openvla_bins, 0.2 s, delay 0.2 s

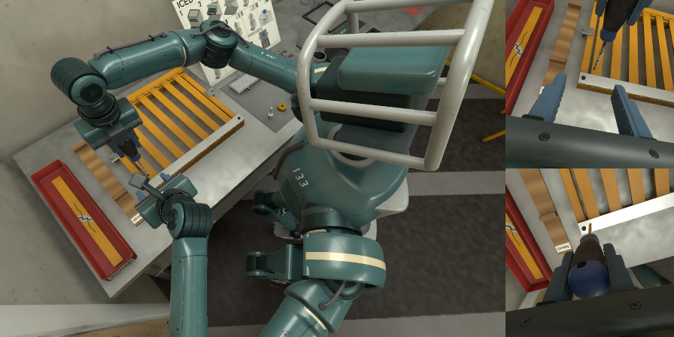R -299 -51 605, -6 44 90, 76 -57 33, 33. L -232 42 588, -61 -22 76, 69 -62 37, 54. Base. Camera 743, 4 -47 -88

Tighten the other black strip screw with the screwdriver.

128 133 134 128 127 127 0 128 128 128 128 128 128 126 128 128 128
